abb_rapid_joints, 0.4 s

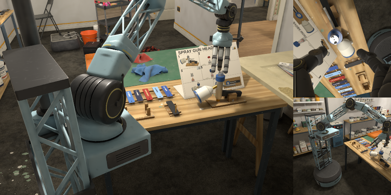R joints -31 52 -21 68 19 64 143, 847 289 1061, 0 1 -100, -70 -71 0, 70, tips 0 -48 176, 30 120 160, 0 46 178, -30 117 163. Torso joints 591. Base. Camera -149 -696 1628, 42 76 -49, 87 -50 -4
MoveAbsJ [-31.2,52.1,-21.2,67.6,19.2,63.8,143.4], vmax, fine, tool0;
g_MoveTo 70.1;
Set_thumb [0.0,-47.6,176.1];
Set_index [30.3,120.4,160.4];
Set_middle [0.0,45.8,178.2];
Set_ring [-30.3,117.2,162.5];
Set_torso [591.4];
Set_base [0.0,0.0,0.0];

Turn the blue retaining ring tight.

MoveAbsJ [-31.0,50.3,-20.2,70.2,18.0,62.9,143.8], vmax, fine, tool0;
g_MoveTo 71.8;
Set_thumb [0.0,-48.4,176.1];
Set_index [30.3,124.6,156.5];
Set_middle [0.0,46.1,178.2];
Set_ring [-30.3,123.6,157.0];
